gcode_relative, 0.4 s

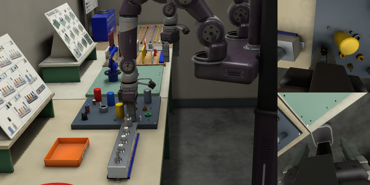R 352 -80 155, 0 0 -100, 0 -100 0, 94. L 331 332 15, 0 0 -100, 40 -91 0, 18. Base. Camera -443 1526 648, 49 -80 -35, -86 -50 -6

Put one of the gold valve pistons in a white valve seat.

T2 G91 G1 X-6.2 Y14.6 Z56.2 A0.0 B0.0 C0.0 S0.0
